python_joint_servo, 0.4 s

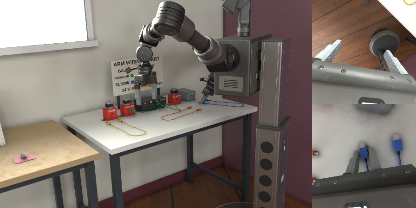R joints 74 70 -105 116 -39 -33 117, 480 -415 16, 46 4 -88, 8 -100 0, 25. L joints -8 121 9 133 -67 22 142, 332 467 260, 0 0 -100, 0 -100 0, 110. Torso joints 753. Base. Camera -522 1653 636, 54 -80 -26, -83 -55 -4
right.servo_j([1.298, 1.223, -1.829, 2.033, -0.689, -0.572, 2.049])
right.gripper.move(0.025)
left.servo_j([-0.143, 2.120, 0.153, 2.323, -1.170, 0.378, 2.484])
left.gripper.move(0.110)
torso.move(0.753)
base.move(0.000, 0.000, 0.000)

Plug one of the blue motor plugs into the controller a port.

right.servo_j([1.302, 1.225, -1.826, 2.036, -0.696, -0.571, 2.053])
right.gripper.move(0.000)
